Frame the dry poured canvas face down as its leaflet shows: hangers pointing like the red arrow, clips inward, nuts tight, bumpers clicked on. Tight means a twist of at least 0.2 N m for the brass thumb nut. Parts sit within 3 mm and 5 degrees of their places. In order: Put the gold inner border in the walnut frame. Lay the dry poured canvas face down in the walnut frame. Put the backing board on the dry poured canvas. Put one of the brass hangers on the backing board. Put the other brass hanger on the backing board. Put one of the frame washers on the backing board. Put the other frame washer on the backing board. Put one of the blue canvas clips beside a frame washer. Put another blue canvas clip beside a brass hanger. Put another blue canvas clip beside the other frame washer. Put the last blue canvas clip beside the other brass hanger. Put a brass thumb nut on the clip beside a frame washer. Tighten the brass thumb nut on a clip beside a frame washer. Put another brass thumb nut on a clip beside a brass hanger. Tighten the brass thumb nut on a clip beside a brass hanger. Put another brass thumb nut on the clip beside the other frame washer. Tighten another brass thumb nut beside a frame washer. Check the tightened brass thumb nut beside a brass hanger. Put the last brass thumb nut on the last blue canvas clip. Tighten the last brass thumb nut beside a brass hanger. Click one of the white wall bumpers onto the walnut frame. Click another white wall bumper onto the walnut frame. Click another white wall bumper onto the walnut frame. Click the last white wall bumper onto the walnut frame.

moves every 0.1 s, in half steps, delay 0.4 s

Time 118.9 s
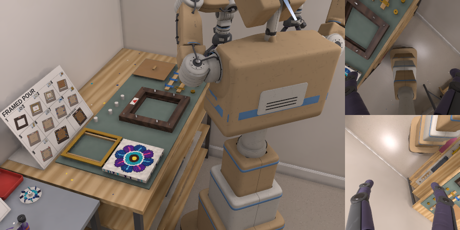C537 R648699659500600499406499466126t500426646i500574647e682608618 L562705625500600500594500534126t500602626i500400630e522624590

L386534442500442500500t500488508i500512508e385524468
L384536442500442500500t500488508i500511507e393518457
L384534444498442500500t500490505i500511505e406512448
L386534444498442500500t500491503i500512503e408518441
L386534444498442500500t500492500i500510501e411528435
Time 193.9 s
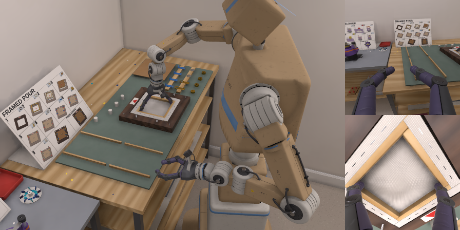C537 R486777632494600503410496457126t500412637i500581643e531678650 L498743492412527539540500592034t500525646i500475646e604717430

hold
R502496498
hold
hold
R502492500
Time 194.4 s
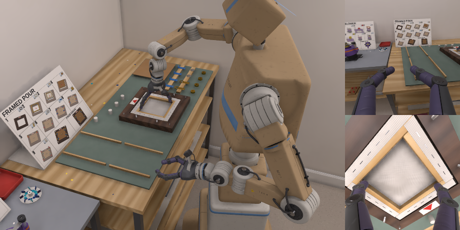C537 R486772632493600503410495457126t500417641i500581643e532676652 L498742492412527539540500592034t500525646i500475646e604717430

R502472500500500498500
R502450500497500495500
R502444498496500491500
R502450498496500489500
R500466498e488476492
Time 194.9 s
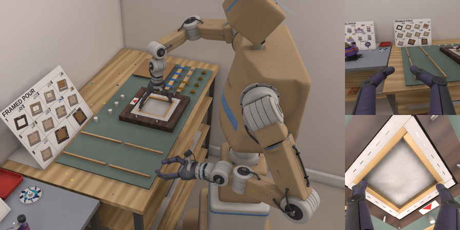C537 R486771632493600503410495457126t500416641i500583641e532676652 L498742492412527539540500592034t500525646i500475646e604717430

hold
hold
hold
hold
R502498500
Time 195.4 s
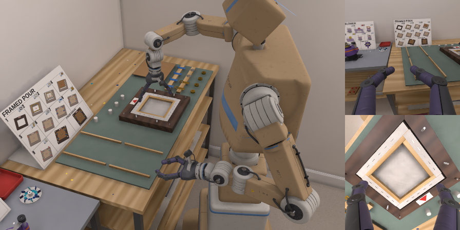C537 R485760632499600500410500457126t500416641i500583641e530669652 L498742492412527539540500592034t500525646i500475646e604717430

hold
R502498500
hold
R502498500
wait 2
Rt500502501i500499501
Rt500504503i500496503
Rt500507504i500493504
Rt500507504i500492504
Ri500494503
hold
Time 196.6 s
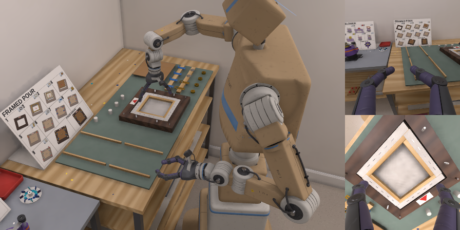C537 R485760632500600500410500457126t500417641i500583642e530669652 L498742492412527539540500592034t500525646i500475646e604717430

hold
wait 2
B497497505
B493492513
R504496501 B488485522
B483480531
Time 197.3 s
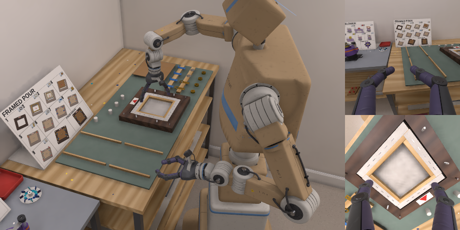C537 R485760632500600500410500457126t500425646i500574647e530669652 L498742492412527539540500592034t500525646i500475646e604717430

B478474540
B473468548
B471465554
B468461560
B465456566
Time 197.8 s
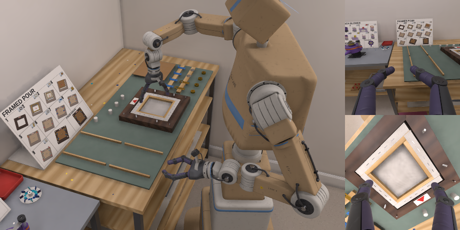C537 R484760631500600500413500450126t500425646i500574647e527669655 L507743492409527532533500594034t500525646i500475646e621717441

B464455568
B463454570
B462452571
B463454569
B464455568
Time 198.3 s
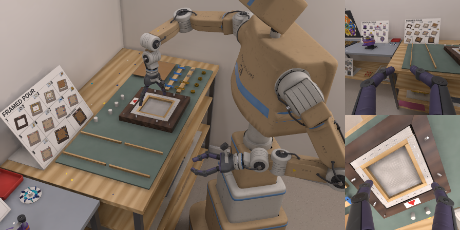C537 R482760628500600500426500433126t500425646i500574647e518669660 L535742497404527511512500599034t500525646i500475646e658717473

B466457564
B469461559
B471464554
B475470546
B478474539
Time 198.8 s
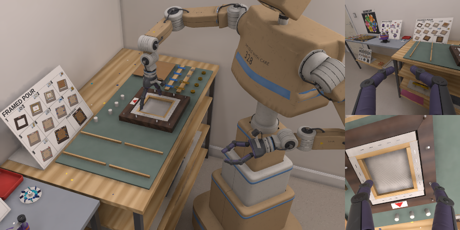C537 R480760624500600500446500416126t500425646i500574647e507669664 L565742511405527486486500599034t500525646i500475646e689717518

B484481530
B488486522
B493492512
hold
hold
